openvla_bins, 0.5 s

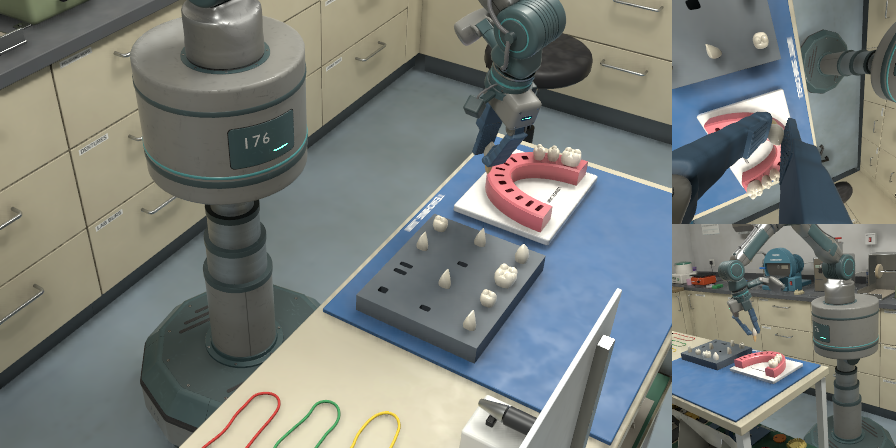R 239 -120 1381, -11 62 78, -40 -74 54, 17. Base. Camera 1767, 0 -79 -61

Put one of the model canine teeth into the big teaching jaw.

183 87 184 129 163 155 27 128 128 128
